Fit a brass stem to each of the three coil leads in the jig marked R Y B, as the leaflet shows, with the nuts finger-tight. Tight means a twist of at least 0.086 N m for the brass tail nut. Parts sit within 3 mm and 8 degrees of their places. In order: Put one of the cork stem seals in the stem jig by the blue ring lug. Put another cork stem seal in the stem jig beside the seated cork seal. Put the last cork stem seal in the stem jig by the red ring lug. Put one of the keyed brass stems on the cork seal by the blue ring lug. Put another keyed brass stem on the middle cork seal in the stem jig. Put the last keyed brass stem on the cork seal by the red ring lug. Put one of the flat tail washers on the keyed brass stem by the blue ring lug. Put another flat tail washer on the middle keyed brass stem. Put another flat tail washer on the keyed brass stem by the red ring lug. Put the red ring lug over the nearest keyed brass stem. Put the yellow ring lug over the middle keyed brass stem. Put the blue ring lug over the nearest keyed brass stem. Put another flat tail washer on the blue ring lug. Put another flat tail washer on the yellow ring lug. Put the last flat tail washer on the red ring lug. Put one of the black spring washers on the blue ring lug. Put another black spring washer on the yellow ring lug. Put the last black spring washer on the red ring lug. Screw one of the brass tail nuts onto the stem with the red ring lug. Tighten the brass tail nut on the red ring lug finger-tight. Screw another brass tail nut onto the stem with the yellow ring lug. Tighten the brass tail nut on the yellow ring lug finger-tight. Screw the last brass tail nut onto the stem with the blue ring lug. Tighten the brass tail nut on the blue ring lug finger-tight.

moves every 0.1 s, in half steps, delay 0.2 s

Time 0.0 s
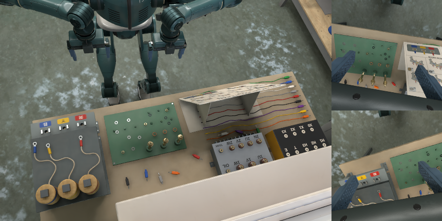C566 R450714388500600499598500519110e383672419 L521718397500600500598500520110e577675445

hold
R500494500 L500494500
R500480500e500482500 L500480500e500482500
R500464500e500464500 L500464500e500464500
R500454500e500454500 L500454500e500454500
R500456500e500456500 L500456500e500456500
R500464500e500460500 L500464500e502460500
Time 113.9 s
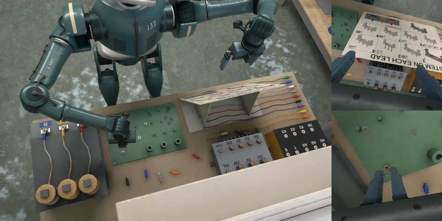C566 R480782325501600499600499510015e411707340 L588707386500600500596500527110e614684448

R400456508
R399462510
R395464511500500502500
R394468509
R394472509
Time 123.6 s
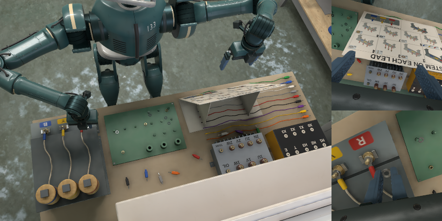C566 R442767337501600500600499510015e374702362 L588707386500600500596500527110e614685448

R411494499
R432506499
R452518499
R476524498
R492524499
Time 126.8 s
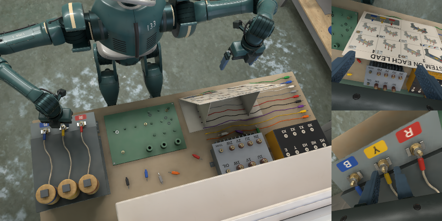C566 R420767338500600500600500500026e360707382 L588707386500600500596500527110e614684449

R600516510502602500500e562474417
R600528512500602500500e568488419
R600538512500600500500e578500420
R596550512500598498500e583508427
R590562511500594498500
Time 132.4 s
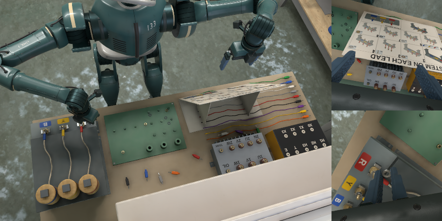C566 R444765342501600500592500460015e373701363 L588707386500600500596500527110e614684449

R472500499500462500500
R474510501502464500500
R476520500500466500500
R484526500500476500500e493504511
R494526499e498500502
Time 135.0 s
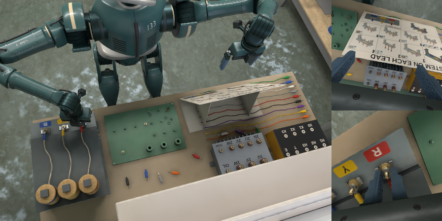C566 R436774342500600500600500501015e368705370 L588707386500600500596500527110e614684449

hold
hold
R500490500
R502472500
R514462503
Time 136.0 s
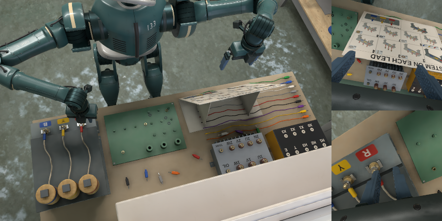C566 R448766344500600500600500502023e376700360 L588707386500600500596500527110e614684449

R606516517e603492431
R606520517500498498500e606500441
R608524517500496498500e607508449
R606526517e608514459
R606528515500496498500e609518469
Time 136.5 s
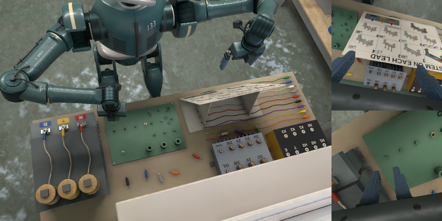C566 R476771349500600500600500504023e404699343 L588707386500600500596500527110e614684449

R604532515e608516479
R604534517
R604534515500498500500
R602538516500496500500
R600542514
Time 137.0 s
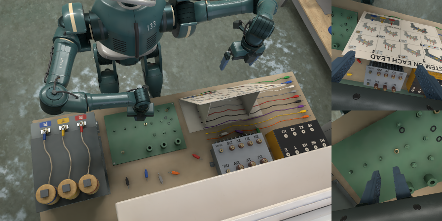C566 R502778353500600500600500506023e428703338 L588707386500600500596500527110e614684448

R598546514500498498500
R594548512500498498500
R582552512500498498500
R563552508500498498500
R541546504
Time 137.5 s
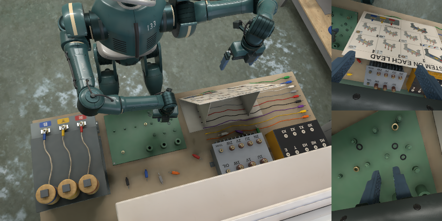C566 R528790357499600500600501509023e456712342 L588707386500600500596500527110e614684448

R520538500
R506524497
R500512498
hold
hold
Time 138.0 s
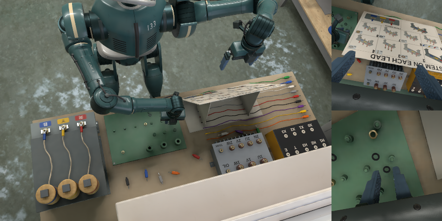C566 R535800358500600500600500509023e466720347 L588707386500600500596500527110e614684448

hold
R500508498
R500516498
R500520500
R500516500
R500510500
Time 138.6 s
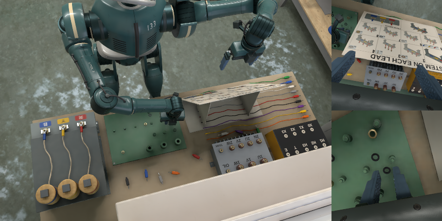C566 R535801357500600500600500510023e466721348 L588707386500600500596500527110e614684448

R500506500
hold
R500502500500500500487
hold
hold
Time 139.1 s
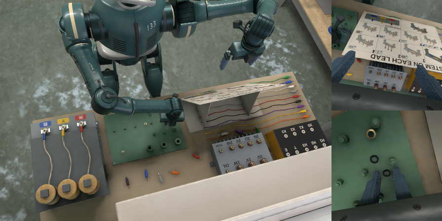C566 R535804357500600500600500509023e466723348 L588707386500600500596500527110e614684448

hold
R500500500
R496484498500500500496
R486466497500500500505
R459452492
R434446487
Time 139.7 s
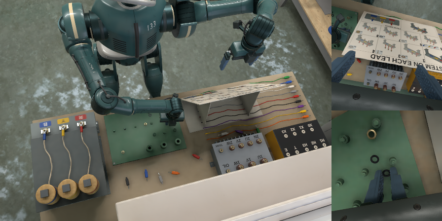C566 R535803357500600500600500510014e466722348 L588707386500600500596500527110e614684449

R414448483
R404452482
R400456482
R399460480
R397464480e399464494
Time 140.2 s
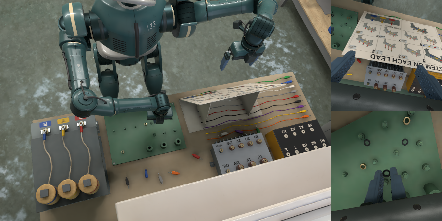C566 R517789354501600500600499509014e447712340 L588707386500600500596500527110e614684449

R395466481e396464503
R395466481
R393468479
R393470479
R395472481
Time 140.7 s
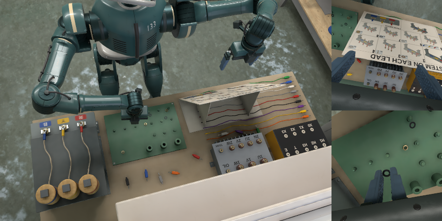C566 R490779349501600500600499509014e419703339 L588707386500600500596500527110e614684448

R393472481e392484547
R393474479e397486557
R393476479498500502500
R393478481
R393476479
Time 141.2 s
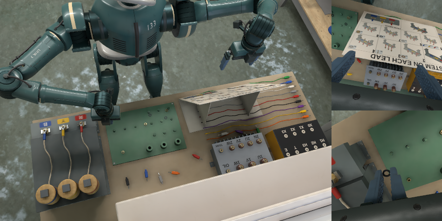C566 R462771344501600500600499509014e389699350 L588707386500600500596500527110e614684449

R393478479
R393480479
R393482479
R393486477
R393488477
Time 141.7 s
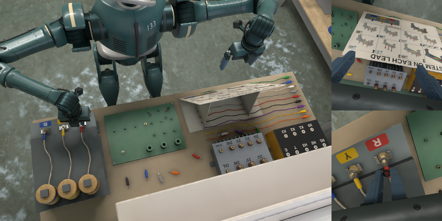C566 R434766339500600500600500510014e367703371 L588707386500600500596500527110e614684449

R397494478
R406502482
R426514485
R449524489
R473530495500500500500
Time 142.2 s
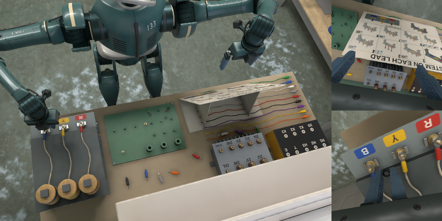C566 R406764333500600500600500510014e357708390 L588707386500600500596500527110e614684449

R492528497
R500516500
hold
R500500500
hold
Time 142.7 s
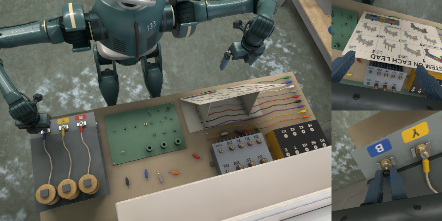C566 R399770332500600500600500510014e356709393 L588707386500600500596500527110e614684449

hold
R500502500
R500506500
R500508500
R500508500
R500510500
R500512500
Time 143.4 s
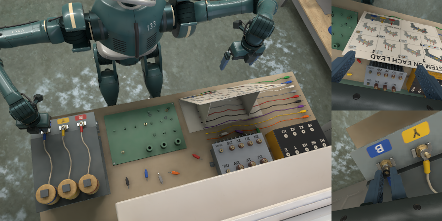C566 R399771332500600500600500510014e356710393 L588707386500600500596500527110e614684448

R500512500
R500510500
R500506500
hold
hold
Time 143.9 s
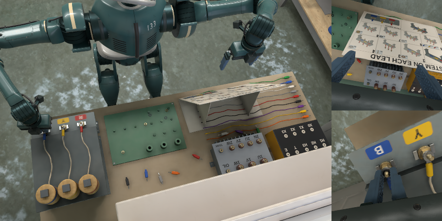C566 R399773332500600500600500510014e356710392 L588707386500600500596500527110e614684448

R500502500500500500510
hold
hold
hold
R502490500
